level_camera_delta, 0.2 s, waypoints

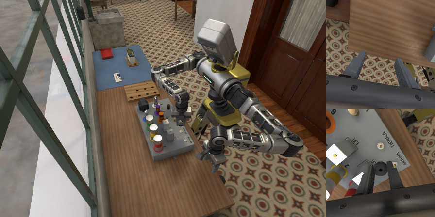R 88 855 775, 0 100 1, 100 0 -9, 26. L 206 813 480, 0 100 0, -33 0 95, 60. Base. Camera 1020, -1 69 73, 100 2 0

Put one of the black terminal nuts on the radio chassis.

R521511466499488500494 L500500500500500500500
